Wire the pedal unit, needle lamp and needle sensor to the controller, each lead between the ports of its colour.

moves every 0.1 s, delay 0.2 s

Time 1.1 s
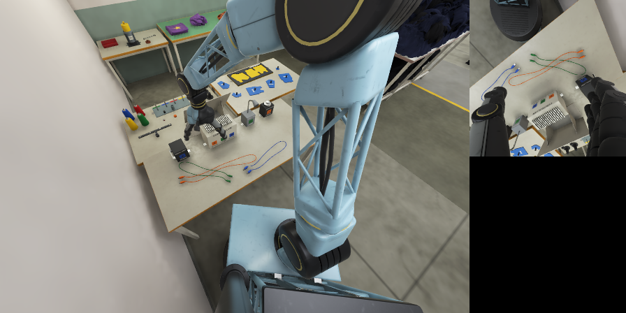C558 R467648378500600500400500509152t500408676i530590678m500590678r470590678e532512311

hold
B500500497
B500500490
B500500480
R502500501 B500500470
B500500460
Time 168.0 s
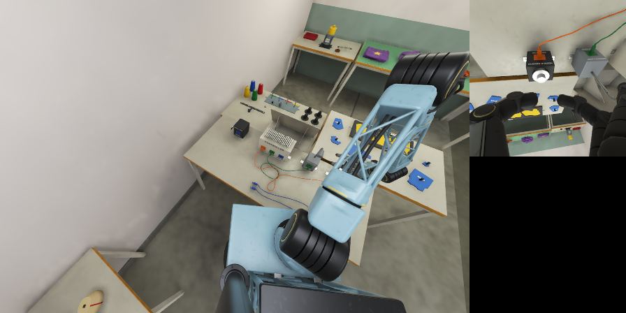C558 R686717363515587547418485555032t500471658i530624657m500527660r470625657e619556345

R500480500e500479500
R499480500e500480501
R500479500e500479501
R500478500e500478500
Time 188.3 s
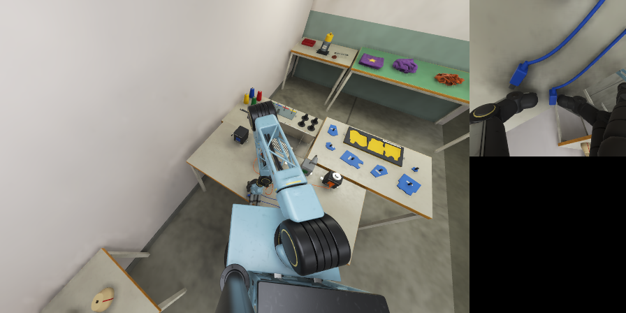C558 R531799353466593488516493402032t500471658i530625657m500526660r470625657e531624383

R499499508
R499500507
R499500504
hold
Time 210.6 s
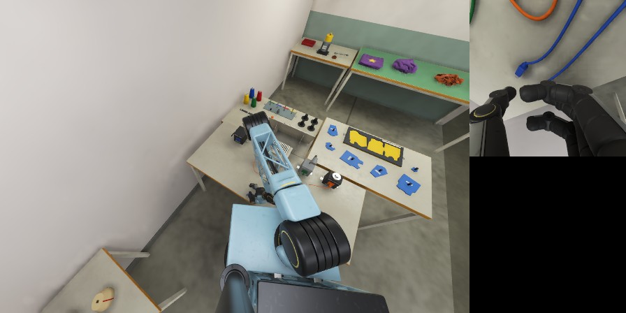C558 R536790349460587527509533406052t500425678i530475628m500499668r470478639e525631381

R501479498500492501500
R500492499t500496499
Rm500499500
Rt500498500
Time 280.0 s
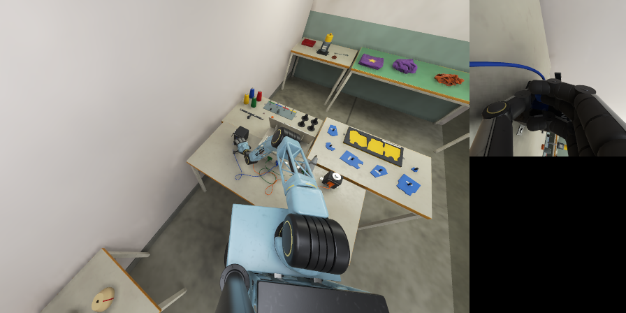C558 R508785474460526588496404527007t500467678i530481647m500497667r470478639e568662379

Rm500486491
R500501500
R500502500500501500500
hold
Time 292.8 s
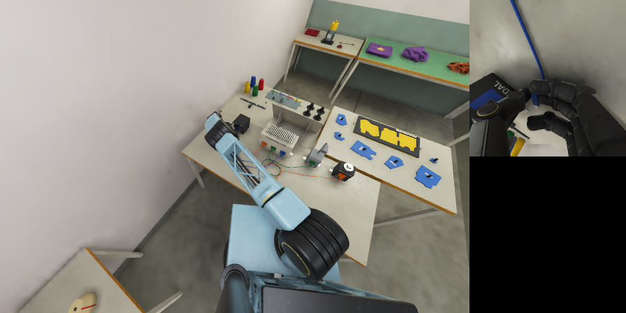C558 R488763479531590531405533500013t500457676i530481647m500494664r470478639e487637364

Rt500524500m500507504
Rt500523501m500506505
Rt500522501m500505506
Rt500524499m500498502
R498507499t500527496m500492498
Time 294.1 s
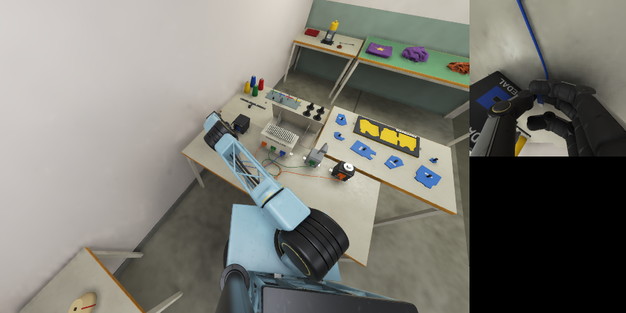C558 R488761480534589531406535500006t500470681i530481647m500499669r470478639e486637364

Rm500481486
hold
hold
R499507500
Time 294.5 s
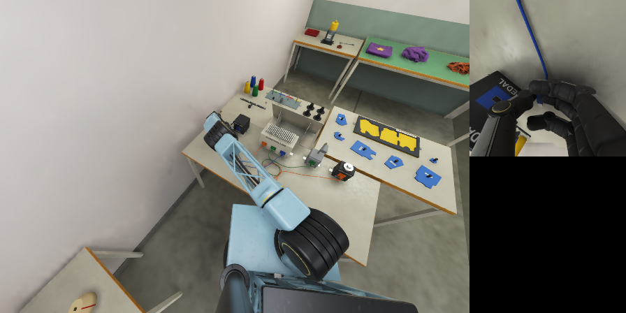C558 R488761480534589531406535500005t500469681i530481647m500498668r470478639e486637363

R499505500
R499502500
R498500500
R499497499
R500495497
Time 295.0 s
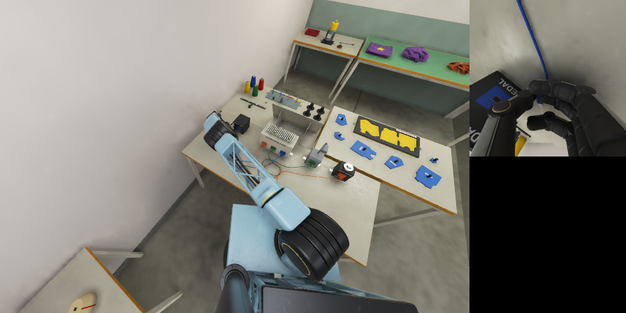C558 R488761479533589531406535500005t500470681i530481647m500498668r470478639e486636363

R501491493m500481486
R499487489m500481487
R498483484
R496481479m500481487
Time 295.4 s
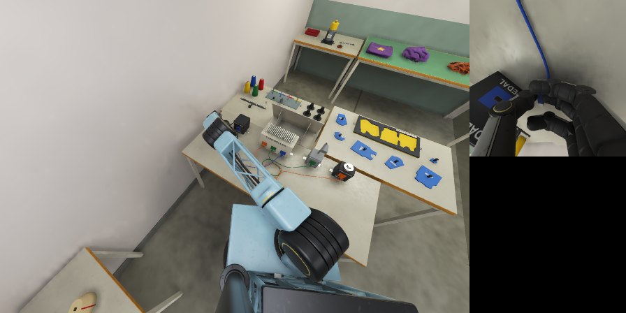C558 R488759478531590531406533500004t500472681i530481647m500499668r470478639e484631362

R496481477
R495482477
R496487484
R498494492
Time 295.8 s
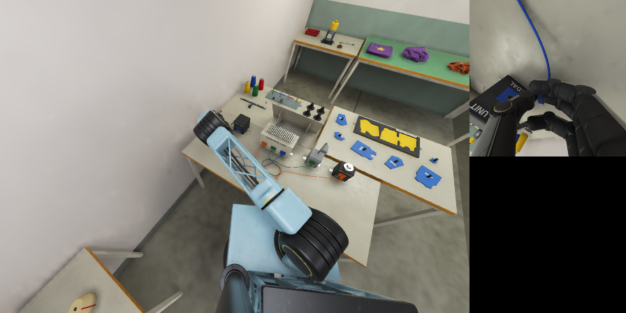C558 R486752470531590531405533500005t500472681i530481647m500500668r470478639e478618358

hold
hold
hold
R500495497505504505500e494490494
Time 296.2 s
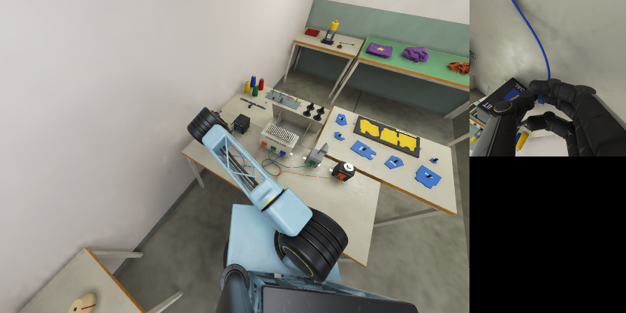C558 R485748465531590531406533500005t500472681i530481647m500500668r470478639e475612355

R501490494511508510500
R503488492514510513500
R505490493514511514500
R507494495513511514500
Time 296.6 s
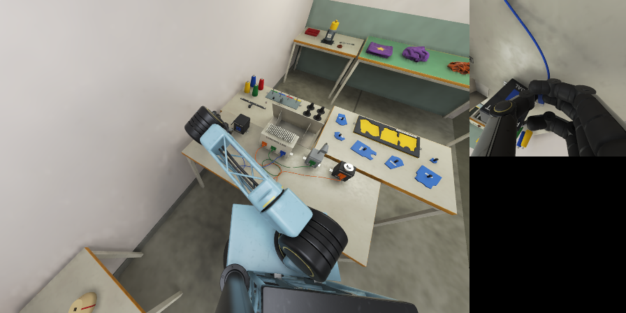C558 R485746464525589538403523510005t500472681i530481647m500500668r470478639e473605352

R507495495512510515500
R508496495512510515500
R510498496511510516500
R510500497510508517500
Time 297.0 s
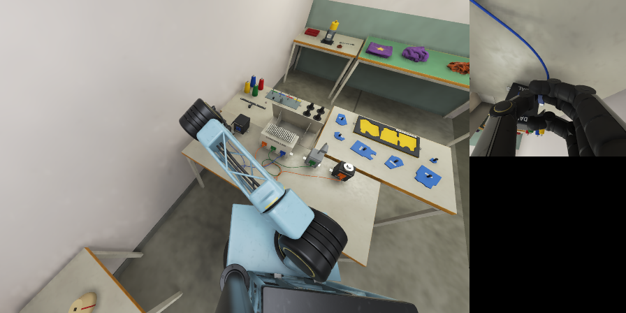C558 R488743462515585550403502526005t500472681i530481647m500500668r470478639e474598351

R509499498509506519500e550477529
R509500498508504520500e556482531
R507500499508503521500e555491530
R506501499506502521500e552497527
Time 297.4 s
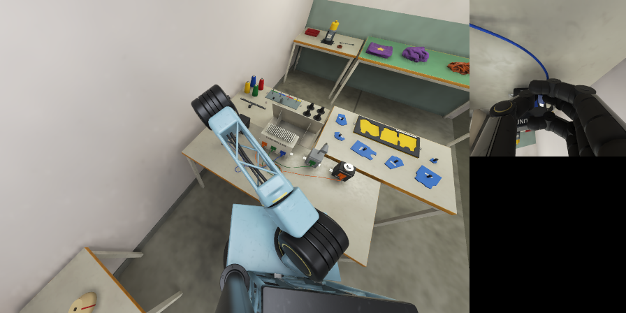C558 R492742461500578563412471536005t500472681i530481647m500500668r470478639e492588361

R507502499505502522500e553502526
R508502500504502523500e555507526
R509503501504501523500
R508504501504500522500
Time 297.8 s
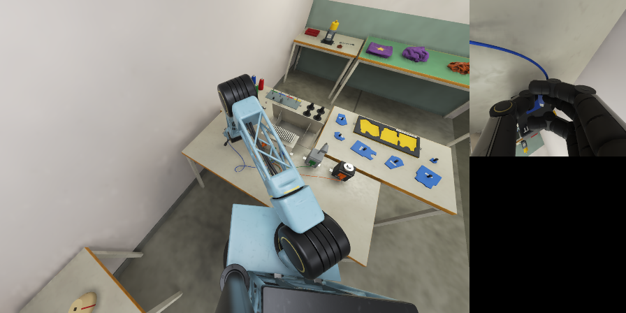C558 R494742461483570569424446536005t500472681i530481647m500500668r470478639e507587369

R509505501504499522500
R508505501504498523500
R508505502504497523500
R509506503504497523500
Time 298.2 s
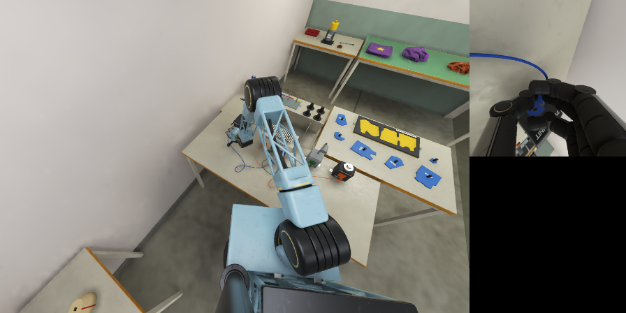C558 R497744461462555574449421533005t500472681i530481647m500500668r470478639e536596380

R509508504505496522500
R509511506506495519500
R508512506507494516500
R506508504505496510500
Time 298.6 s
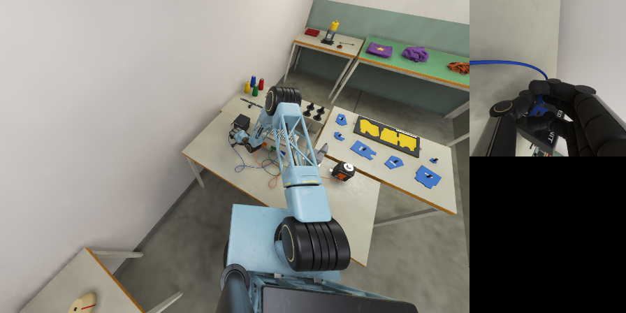C558 R499746463445536575475407526005t500472681i530481647m500500668r470478639e556612385

R503504501
hold
R500501499500499500500
R500501500
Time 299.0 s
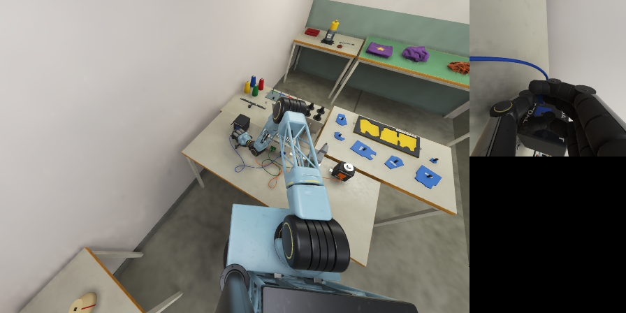C558 R501748464438525575485403520005t500472681i530481647m500500668r470478639e561620385

hold
hold
hold
Rm500492495r500505510
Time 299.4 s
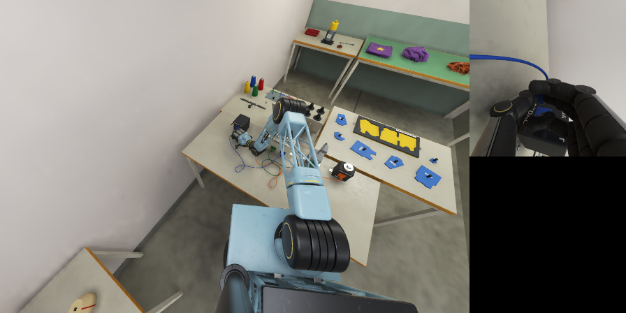C558 R501748464438525574485403520005t500472681i530481647m500500668r470478639e561620385

Rm500487492r500512514
Rm500482489r500515514
Rm500482489r500516514
Rm500481488r500517513
Rm500481487r500518512
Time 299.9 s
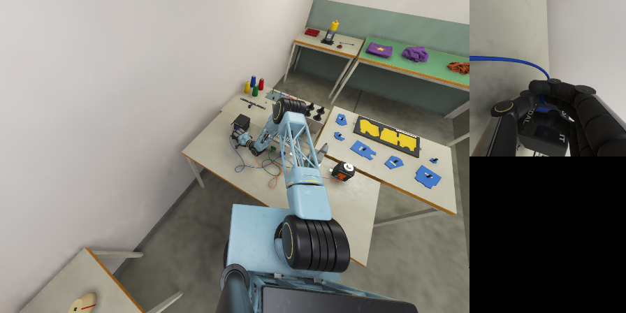C558 R501748464438525574485403520005t500474681i530481647m500502669r470490653e561620385

Rr500519510
Rr500520509
Rm500482488r500521508
Rr500522506
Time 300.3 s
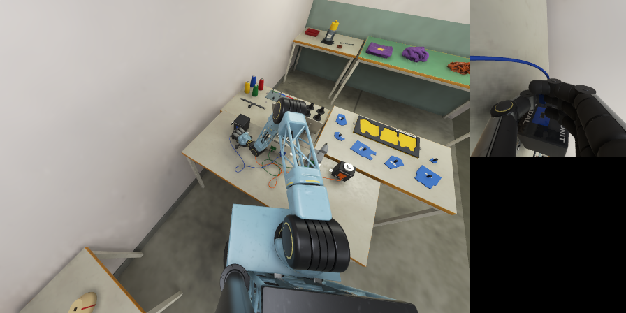C558 R501748464438525574485403520005t500474681i530481647m500502668r470509666e561620385

Rr500523505
Rm500482489r500523503
Rr500524502
R502500502m500483490r500524500
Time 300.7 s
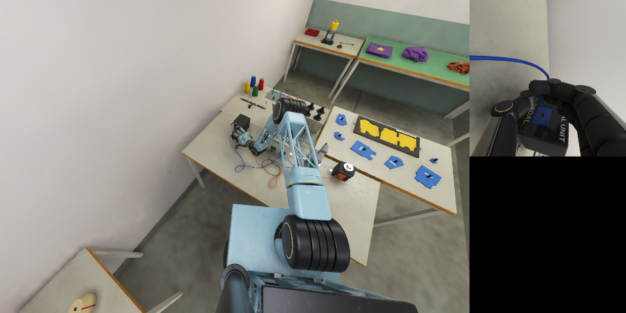C558 R501748464438525574485403520005t500474681i530481647m500503668r470538676e561620385

R503501504
R503501504
R503501504
R503501504
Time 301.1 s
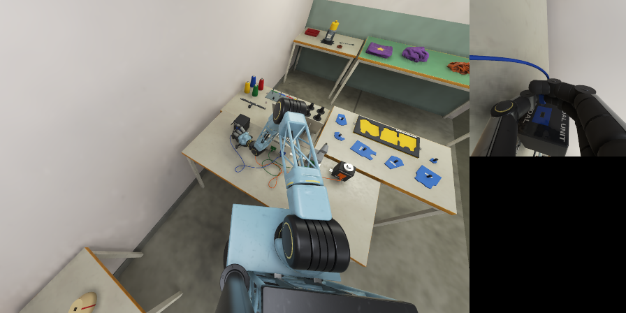C558 R502749465438525574485403520005t500474681i530481647m500503668r470562677e561621385

R503501504
R503501504
R503501505
R504501505
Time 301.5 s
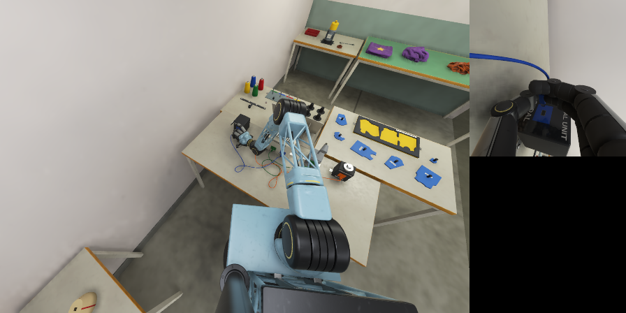C558 R503749467438525574485403520005t500474681i530481647m500503668r470565677e562622385

R503500504
R502500502
hold
hold
